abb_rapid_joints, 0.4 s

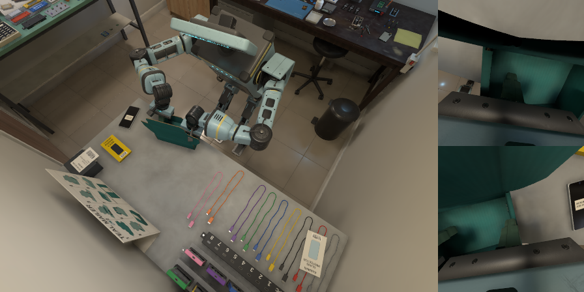R joints 120 28 -79 103 -107 99 -128, 550 -112 927, 29 -7 -95, 32 -93 16, 0. L joints 120 26 -89 106 -100 79 -81, 507 37 866, 18 -18 -97, 30 -93 22, 0. Torso joints 341. Base. Camera 840 504 1883, -34 -27 -90, -61 79 -1
T_ROB_R: MoveAbsJ [120.2,27.9,-79.4,102.6,-106.5,98.8,-128.5], vmax, fine, tool0;
T_ROB_R: g_MoveTo 0.0;
T_ROB_L: MoveAbsJ [120.1,26.0,-89.1,105.5,-99.5,78.7,-80.8], vmax, fine, tool0;
T_ROB_L: g_MoveTo 0.0;
Set_torso [340.8];
Set_base [0.0,0.0,0.0];

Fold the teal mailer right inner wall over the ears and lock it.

T_ROB_R: MoveAbsJ [120.4,20.6,-80.7,92.0,-109.4,97.7,-125.8], vmax, fine, tool0;
T_ROB_L: MoveAbsJ [118.9,28.2,-88.5,95.4,-96.5,77.0,-99.3], vmax, fine, tool0;
T_ROB_L: g_MoveTo 0.4;
Set_base [-0.1,-0.1,0.0];
